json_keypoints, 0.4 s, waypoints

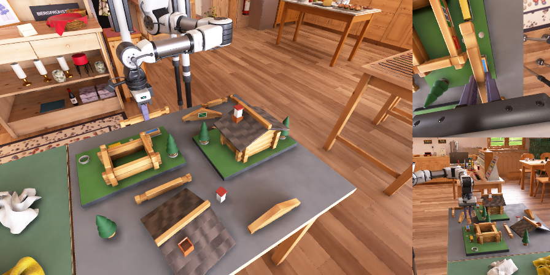R 656 -155 925, 0 1 -100, -99 -16 0, 17. Base. Camera 1313 -155 1372, -69 26 -67, 35 94 0
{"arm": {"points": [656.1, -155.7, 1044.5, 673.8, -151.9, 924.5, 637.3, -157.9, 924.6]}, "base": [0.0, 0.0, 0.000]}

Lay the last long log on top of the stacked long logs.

{"arm": {"points": [778.2, -215.9, 1038.9, 788.1, -214.2, 918.9, 768.3, -217.3, 918.9]}, "base": [0.1, 0.1, 0.000]}
